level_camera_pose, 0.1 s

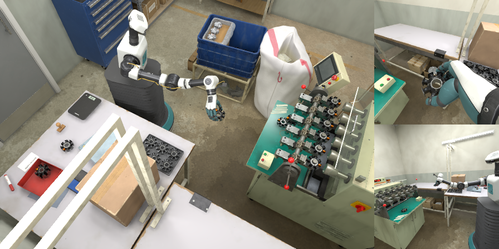R 206 1430 970, 47 85 -26, -40 -5 -91, 80, tips 15 2 125, 21 96 125, 4 97 125, -13 90 122, -27 92 108. Base. Camera 2469, 0 85 53, 100 0 0
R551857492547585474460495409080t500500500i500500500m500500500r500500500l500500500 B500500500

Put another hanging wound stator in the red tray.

R552857492547585474460495409065t504558486i499463497m501481499r499495500l500501500 B440528459
